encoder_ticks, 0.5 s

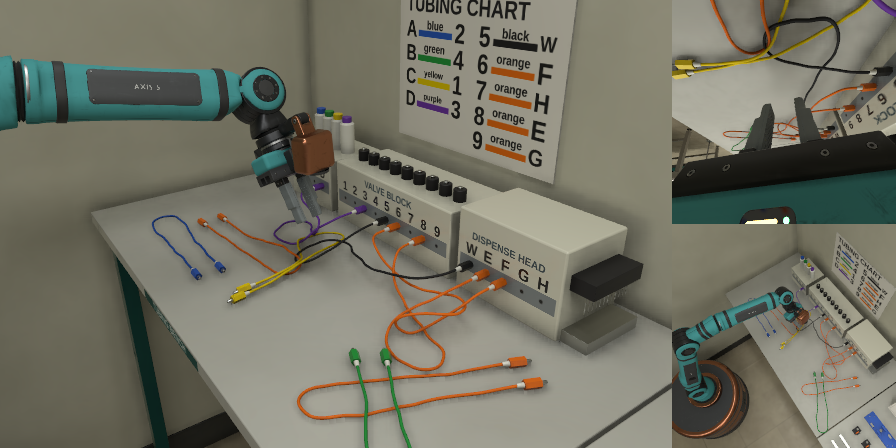R joints 14 16 83 -29 73 80, 808 -290 964, 5 -49 -87, 100 6 2, 27. Camera 196 -1045 1384, 61 68 -42, 73 -68 -3
2205,2229,2989,1718,2878,2957,27

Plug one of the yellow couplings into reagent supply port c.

2231,2250,2953,1821,3160,3489,27
